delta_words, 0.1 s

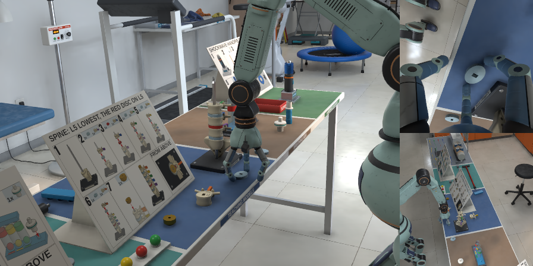R 109 575 1289, 0 100 0, -81 0 58, 72, tips 0 -44 146, 38 22 146, -38 22 147. Base. Camera 590, -2 32 95, 100 5 0

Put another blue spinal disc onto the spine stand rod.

R right 0 tipaway 0 close 3t500503500i497498500m503498500
